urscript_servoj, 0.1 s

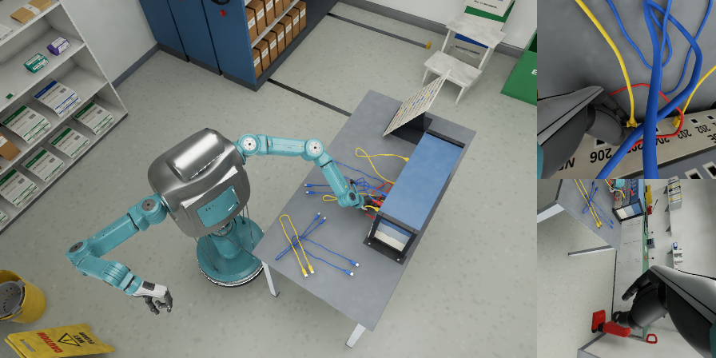R joints 96 94 -56 119 103 -69 -44, 432 -408 1181, 49 -28 -82, 49 87 1, 15, tips 15 26 124, 15 68 126, 6 44 74. L joints 64 59 -86 64 25 -54 -76, 540 661 844, 47 88 -5, -2 6 100, 0, tips 16 -36 124, 16 -58 125, 7 -45 63. Torso joints 298. Base. Camera 970 -208 2526, -45 26 -85, 62 78 -9
servoj([1.6800, 1.6413, -0.9814, 2.0685, 1.7942, -1.2078, -0.7625]) # right
rq_move(216) # right
set_thumb([0.015, 0.026, 0.124]) # right
set_index([0.015, 0.068, 0.126]) # right
set_middle([0.006, 0.044, 0.074]) # right
servoj([1.1136, 1.0282, -1.4926, 1.1132, 0.4285, -0.9348, -1.3229]) # left
rq_move(254) # left
set_thumb([0.016, -0.036, 0.124]) # left
set_index([0.016, -0.058, 0.125]) # left
set_middle([0.007, -0.045, 0.063]) # left
set_torso([0.298])
set_base([0.000, 0.000, 0.0000])

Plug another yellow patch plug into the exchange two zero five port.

rq_move(217) # right
set_thumb([0.015, 0.025, 0.124]) # right
servoj([1.1114, 1.0356, -1.4901, 1.1222, 0.4243, -0.9348, -1.3200]) # left
rq_move(255) # left
set_thumb([0.018, -0.059, 0.115]) # left
set_index([0.020, -0.034, 0.116]) # left
set_base([0.000, 0.000, -0.0004])
